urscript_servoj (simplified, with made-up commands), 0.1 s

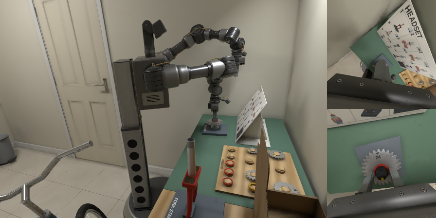R joints 94 -8 -114 91 -66 3 28, 451 33 853, 0 0 -100, -33 -94 0, 42. L joints 124 2 -131 63 -70 47 -16, 631 140 1124, 0 0 -100, 30 -95 0, 0. Torso joints 735. Base. Camera 79 -1183 1390, 2 94 -33, 100 -5 -8
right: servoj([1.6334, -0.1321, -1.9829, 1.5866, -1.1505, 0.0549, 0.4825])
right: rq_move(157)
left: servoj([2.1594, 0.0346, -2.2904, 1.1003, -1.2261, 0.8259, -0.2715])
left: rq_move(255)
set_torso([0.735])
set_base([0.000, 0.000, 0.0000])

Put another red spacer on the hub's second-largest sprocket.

right: servoj([1.6216, -0.1323, -1.9907, 1.5806, -1.1449, 0.0455, 0.4770])
right: rq_move(183)
set_base([0.000, 0.000, 0.0004])
